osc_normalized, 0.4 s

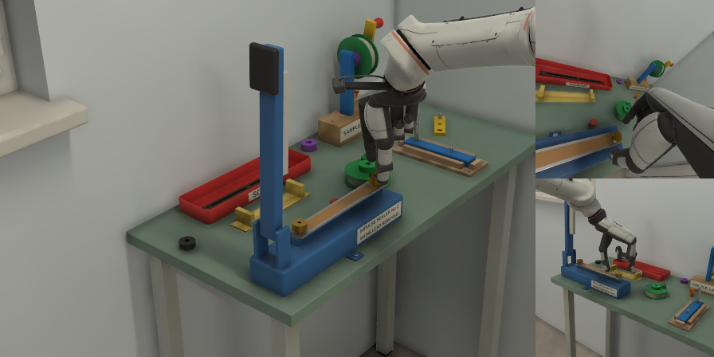R 478 -329 116, 0 -1 -100, 53 -85 1, 38, tips 21 25 176, 21 108 178, 9 61 104, -14 57 92, -30 55 82. Camera 23 1018 831, 40 -79 -46, -90 -43 -4

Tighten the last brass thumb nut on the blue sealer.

[-0.196, 0.019, 0.383, 0.000, 0.000, 0.000, 0.24, 0.001, -0.017, 0.000, 0.002, 0.019, 0.000, 0.000, 0.000, 0.000, 0.000, 0.000, 0.009, -0.002, 0.007, 0.017]
